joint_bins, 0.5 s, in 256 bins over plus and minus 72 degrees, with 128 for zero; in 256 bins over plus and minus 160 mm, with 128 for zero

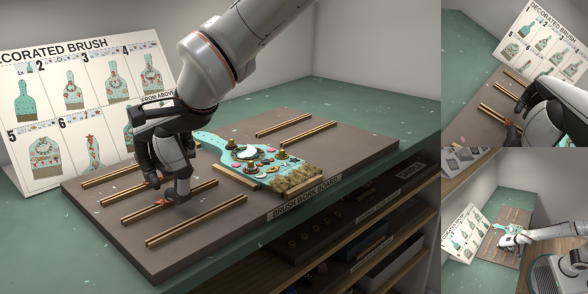R joints 20 0 126 -15 18 9, 565 -169 845, 2 -1 -100, 91 -41 2, 15, tips 25 41 154, 24 92 157, 9 62 105, -14 57 94, -30 55 84. Torso joints 369. Base. Camera 183 320 1205, 44 -80 -41, -89 -46 -4

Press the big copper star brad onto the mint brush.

127 130 129 124 125 134 27 128 128 128 128 128 128 128 128 128 128 128 128 128 128 128 128 128 128 128
